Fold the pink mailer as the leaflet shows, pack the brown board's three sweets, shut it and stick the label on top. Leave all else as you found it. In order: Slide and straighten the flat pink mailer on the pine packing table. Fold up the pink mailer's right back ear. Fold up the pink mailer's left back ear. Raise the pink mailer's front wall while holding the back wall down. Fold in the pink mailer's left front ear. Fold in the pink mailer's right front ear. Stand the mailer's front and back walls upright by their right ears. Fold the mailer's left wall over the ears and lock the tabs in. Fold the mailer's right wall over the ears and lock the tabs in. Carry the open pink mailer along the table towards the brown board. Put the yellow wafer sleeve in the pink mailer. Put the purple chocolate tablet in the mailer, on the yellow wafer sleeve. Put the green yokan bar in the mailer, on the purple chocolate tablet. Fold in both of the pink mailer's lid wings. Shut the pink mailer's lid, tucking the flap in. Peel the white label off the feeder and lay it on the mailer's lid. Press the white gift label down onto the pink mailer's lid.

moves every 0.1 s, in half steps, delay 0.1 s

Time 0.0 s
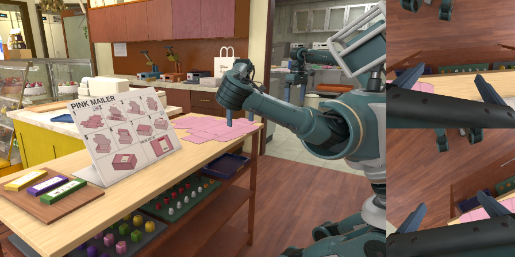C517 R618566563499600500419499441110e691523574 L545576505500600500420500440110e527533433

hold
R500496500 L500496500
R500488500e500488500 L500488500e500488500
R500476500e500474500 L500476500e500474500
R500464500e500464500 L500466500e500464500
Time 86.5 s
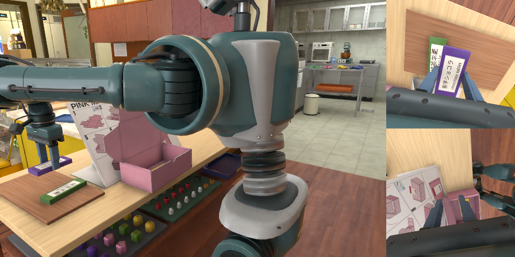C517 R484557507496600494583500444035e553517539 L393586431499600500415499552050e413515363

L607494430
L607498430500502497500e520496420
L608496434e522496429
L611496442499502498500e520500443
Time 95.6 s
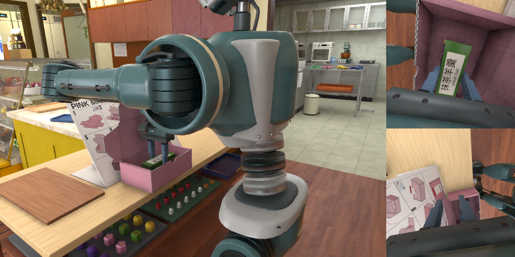C517 R484557507496600494583500444035e553516539 L468598461500600499417501555045e422522406

hold
hold
hold
hold
R490508503484500509500 L499452498
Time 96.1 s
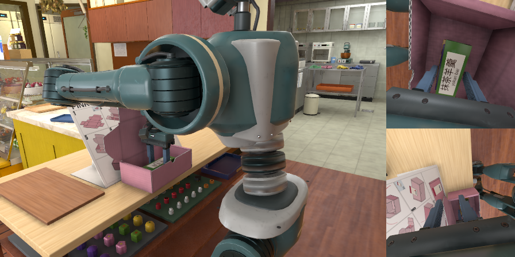C517 R484557507496600494583500444035e553516539 L468601461500600499417501555057e423523406

R481516504467500520500 L495406494500500500478
R479520506461502524500 L482396476
R478520504461502524500 L466406455502500499500e476446438
R475520504461500524500 L451418442e471450414
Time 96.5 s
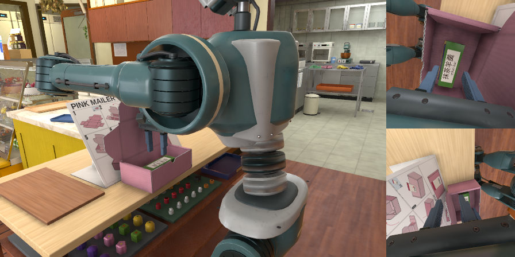C517 R481560508485596475583499444035e560521539 L466585459500600500417500555046e420515402

R478518504462500523500 L445428434502500496500e474462402
R487510502476502515500 L443430430502500496500e478470391
L443432430502500496500e487474390
L435434436
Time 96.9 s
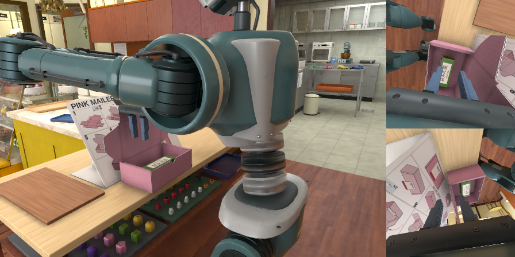C517 R476564509471583453583498444035e567525539 L455568445502600502417501555035e415506380

L427440452500502497500
L414462492502500496500
L410486527
L442500529502500499500
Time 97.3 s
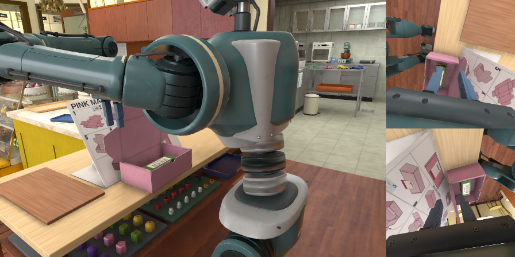C517 R476563509470583453583498444035e567526539 L439556436505600504417502556035e415504363

hold
L498500501
hold
hold
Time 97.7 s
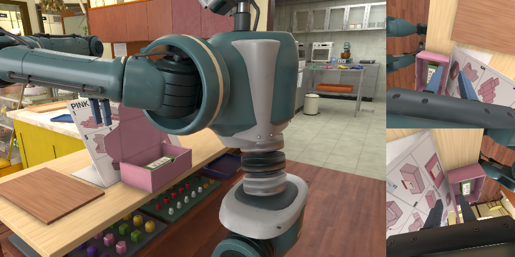C517 R476563509470583453583498444035e567526539 L432556440506600505417502556035e414505364

R498502501 L500500503 B499500500
R497500502 L497500502 B498499500
R492500503 L492500503 B496499501
R489500506 L489500506 B494499501
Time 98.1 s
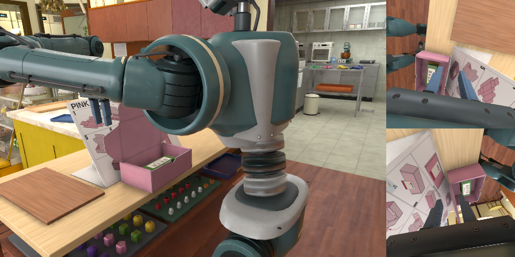C517 R476564509470583453583498444035e567526539 L432556440505600505417502556035e415505364

R486500505 L488500507 B493498501
R486498505 L486500508 B492498501
R484500509 L483500510 B490497501
R480500510 L480500510500502500500 B489497502
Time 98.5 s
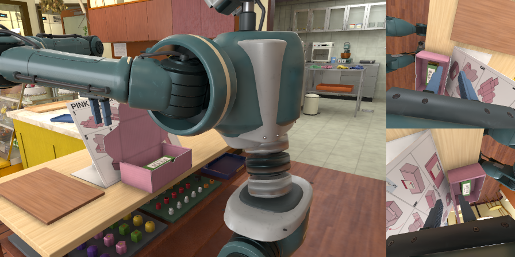C517 R476563509471583453583498444035e566526538 L432556440505600505417502555035e417506363

R480500510 L477500510e501494512 B488497502
R478500511 L474500512 B487497502
R476500511500502500500 L474500512 B486496502
R474500512 L474500515 B485496502
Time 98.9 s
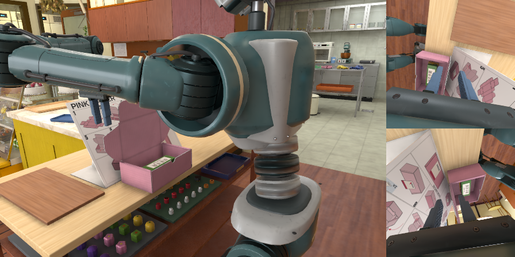C517 R476564509471583452583498445035e566527536 L432556440506600505417502556035e423505363

R475500514 L474500515498502501500 B485496502
R474500515 L471500514 B485496502
R472500513501502502500e477494500 L471500514 B484496502
R472500513 L471500514 B484496502
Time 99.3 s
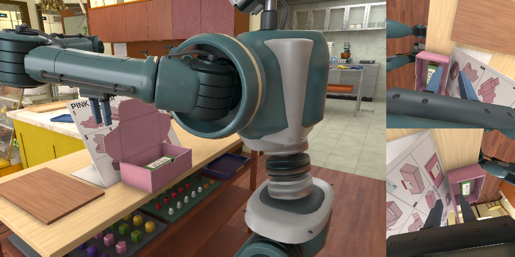C517 R476564509471583452583498445035e566527534 L432556440505600504417502556035e429506363

R474498512 L472500513 B484496502
R472500513 L471500514 B485496502
R472502513 L471500514500502500500 B485496503
R474500512 L472500513 B486496503
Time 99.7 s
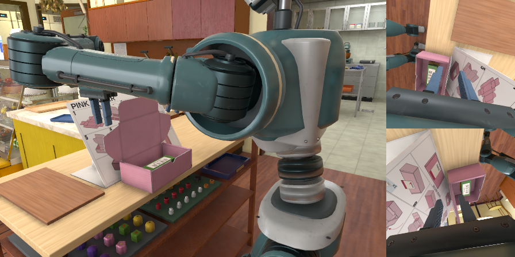C517 R476563509470583453583498444035e567527531 L432556440505600504417502555035e436506363

R477498512500502500500 L474500512 B486496502
R478500511 L477500512 B487497501
R480502510 L480500513 B488497501
R482500509 L482500509 B490497502
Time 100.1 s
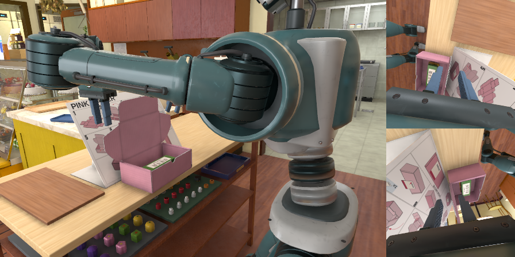C517 R476564509470583453583498444035e567527528 L432556440506600504417503556035e443507364

R483500508 L482500509 B491497502
R486500505 L484500509 B492498501
R489500506 L489500506 B493499501
R491500504 L492500503e502492503 B495499501
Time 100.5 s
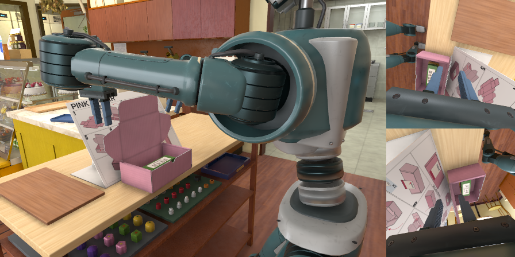C517 R477564509470583453583498445035e566527526 L432556440506600504417502555035e447507365

R494500502500502500500 L492500503 B497499500
R497500502 L495500504500502500500
hold
hold
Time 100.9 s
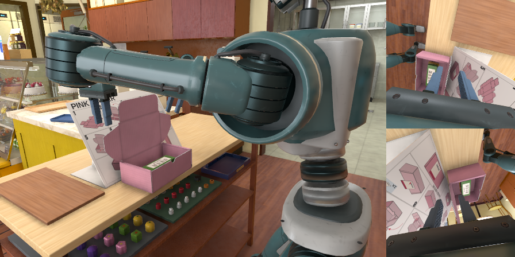C517 R477563509470583453583498444035e566527525 L432556440505600504417502556035e449506366

hold
hold
R493520490 L501526502
R486540478500500500485 L504552502501498502485
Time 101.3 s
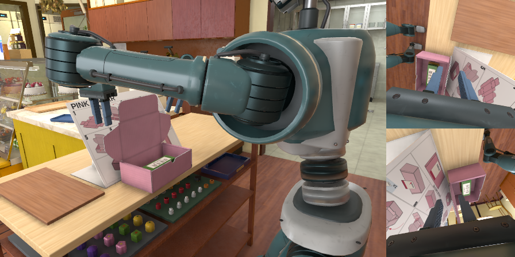C517 R476563509470583453583498444035e566527525 L432556440506600504417502556035e449506366

R484548475500498500500 L504564502
R483544478501498502470 L504558502503500500466
R490528487 L501536502
L500512500500500500500
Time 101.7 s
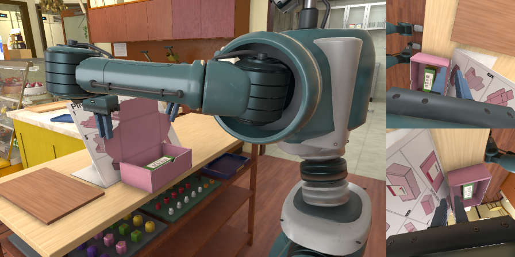C517 R473573505470583453583499445012e564531524 L433568441505600505417501555016e448512365

hold
R502500499500506500500 L502498499500494500500
R510500490500532500500 L512498493500468500500e499492488
R520500480502562499500 L524498489500440503500e499488478
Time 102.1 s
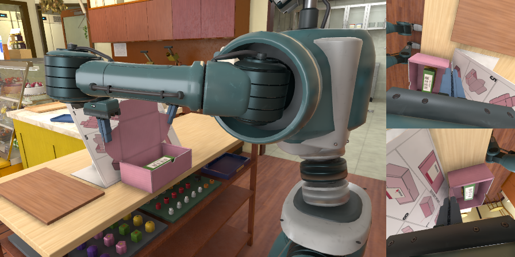C517 R473574504469583454582499443002e564532524 L433570441505600505416502554002e448513365

R524500475502572499500 L533498490500428503500e500484480
R521500472500572500500 L535498494501426502500
R514502469500572500500 L534500499501426502500
R510502467500570500500e504510499 L534500502501428502500
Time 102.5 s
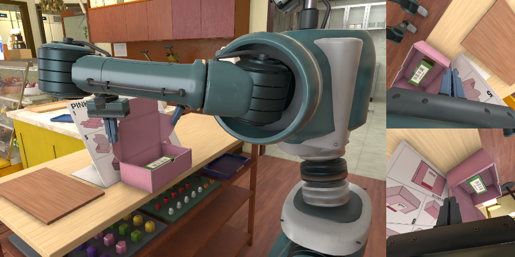C517 R477574499450583475545501411002e578530527 L439570439501600507400500507002e448510360

R506502465501572502500e484528495 L533500508502428503500
R502502466501574504500 L534500512505426504500
R496504465499576506500 L534502515505424504500
R492504466499576506500 L532502519507424502500
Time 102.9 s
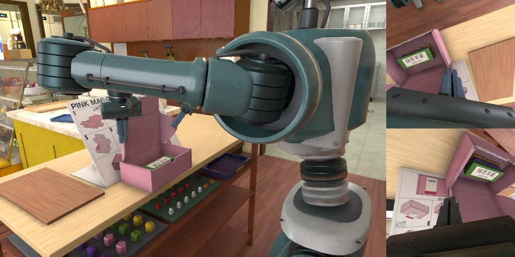C517 R479574492442581506492502400002e575533526 L447570440494600508411498454002e448509360

R489504468500576507500 L528504524510424503500e505488526
R487504470499574508500 L526504525511424504500
R496512475506554521500 L525512514518446517500
R508524481519524536500 L526524495527478532500
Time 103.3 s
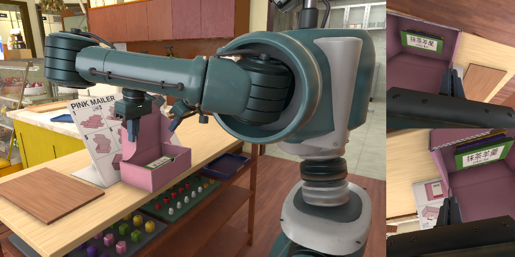C517 R477575485450578538439499421002e555540518 L453571444487599508451500413002e449507366

R516530485528504544500 L528532484530496543500
R519532488528500544500 L525536484529500546500
R514532492528500541500 L520538487528502544500
R509530496527498540500 L516538488526504541500e498534517
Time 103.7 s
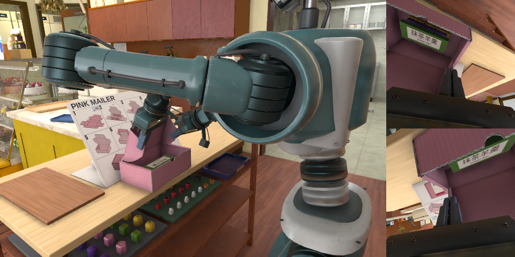C517 R480581482434551555433492426002e555550515 L458577442458587525459506409002e448508364

R508524497526494531500 L510532490520506533500e499528518
R507518500523492520500 L507524492512508526500
R503510500514494509500 L502514496505508516500
R500504500505498504500 L502506499
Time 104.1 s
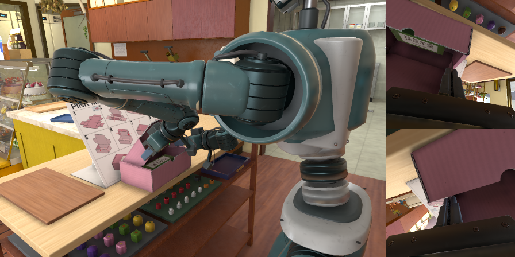C517 R482586481423523559438492422002e558556513 L461584439438568539453508412002e448514368

hold
hold
L500502503502500499516
hold
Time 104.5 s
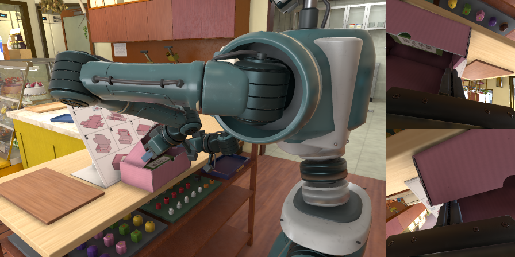C517 R482587481422521559439493421002e558556513 L461584439437566540452507413002e448515369

L498500501
hold
L506492495
L524470482
